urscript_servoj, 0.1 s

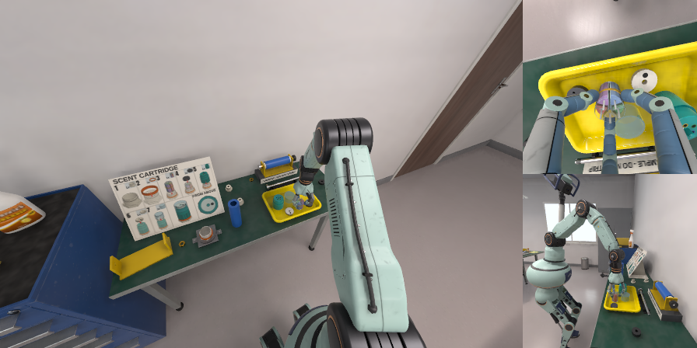R joints 30 46 92 7 36 -77, 449 -280 52, 0 0 -100, 75 67 0, 38, tips 0 -27 147, 23 13 147, -24 14 147. Torso joints 271. Base. Camera 46 170 776, 64 -35 -68, -48 -88 0
servoj([0.5275, 0.7968, 1.5995, 0.1189, 0.6288, -1.3497])
rq_move(187)
set_thumb([0.000, -0.027, 0.147])
set_index([0.023, 0.013, 0.147])
set_middle([-0.024, 0.014, 0.147])
set_torso([0.271])
set_base([0.000, 0.000, 0.0000])

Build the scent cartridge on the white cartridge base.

servoj([0.5276, 0.7949, 1.6002, 0.1187, 0.6301, -1.3496])
rq_move(216)
set_thumb([0.000, -0.017, 0.143])
set_index([0.010, 0.006, 0.141])
set_middle([-0.013, 0.008, 0.142])
